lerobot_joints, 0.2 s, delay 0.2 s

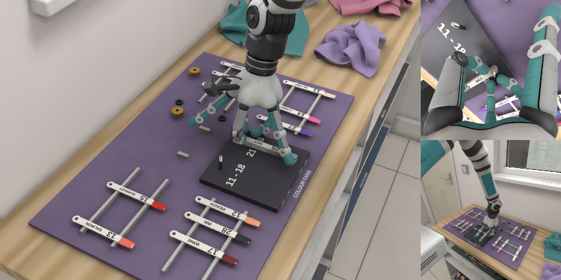R joints 12 48 110 32 24 53, 539 -43 36, 6 21 -98, -8 -97 -21, 23, tips 0 -19 133, 106 -35 135, 12 16 133, -12 16 132, -106 -35 135. Torso joints 753. Base. Camera 301 686 713, 30 -68 -67, -92 -40 1
{"j1.pos": 11.8, "j2.pos": 48.5, "j3.pos": 110.2, "j4.pos": 32.5, "j5.pos": 23.9, "j6.pos": 53.1, "grip.pos": 15, "thumb_x.pos": 0.0, "thumb_y.pos": -19.4, "thumb_z.pos": 132.6, "index_x.pos": 106.4, "index_y.pos": -34.6, "index_z.pos": 134.9, "middle_x.pos": 11.6, "middle_y.pos": 15.6, "middle_z.pos": 132.8, "ring_x.pos": -11.6, "ring_y.pos": 16.1, "ring_z.pos": 132.4, "little_x.pos": -106.4, "little_y.pos": -34.6, "little_z.pos": 134.9, "t1.pos": 753.0, "forward.pos": 0.0, "left.pos": 0.0, "turn_left.pos": 0.0}

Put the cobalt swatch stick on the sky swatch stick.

{"j1.pos": 11.7, "j2.pos": 46.4, "j3.pos": 111.1, "j4.pos": 31.2, "j5.pos": 24.9, "j6.pos": 54.6, "grip.pos": 15, "thumb_x.pos": 0.0, "thumb_y.pos": -19.5, "thumb_z.pos": 132.6, "index_x.pos": 113.6, "index_y.pos": -36.7, "index_z.pos": 127.8, "middle_x.pos": 11.0, "middle_y.pos": 15.2, "middle_z.pos": 132.9, "ring_x.pos": -11.7, "ring_y.pos": 16.8, "ring_z.pos": 132.6, "little_x.pos": -113.7, "little_y.pos": -37.0, "little_z.pos": 127.7, "t1.pos": 753.0, "forward.pos": 0.0, "left.pos": 0.0, "turn_left.pos": 0.0}
